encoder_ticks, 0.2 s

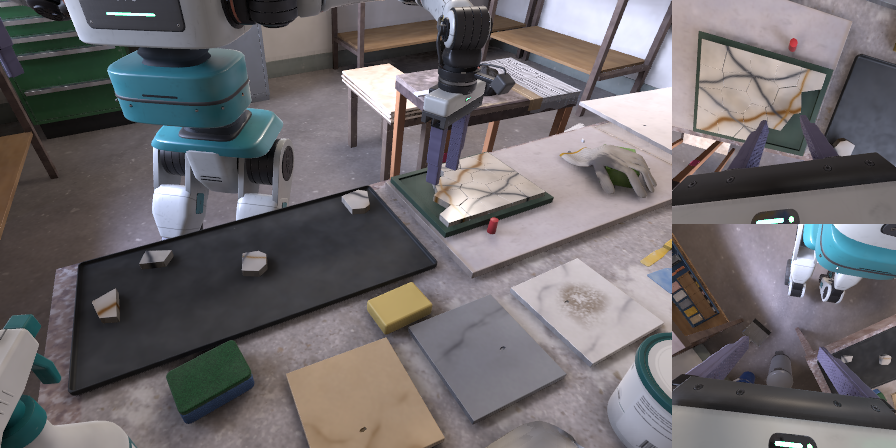R joints 132 49 -97 120 -54 98 -109, 321 -189 291, 0 0 -100, 0 100 0, 128. L joints 89 128 -93 113 -91 85 43, 159 596 74, 1 1 -100, 85 -52 0, 59. Torso joints 304. Camera 870 540 508, -75 -17 -64, -21 98 -2
3554,2610,941,3414,1437,3162,813,128,3056,3507,986,3334,1011,3016,2543,59,304

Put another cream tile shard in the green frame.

3553,2610,940,3414,1436,3162,813,128,3060,3498,998,3422,1012,3038,2712,78,304
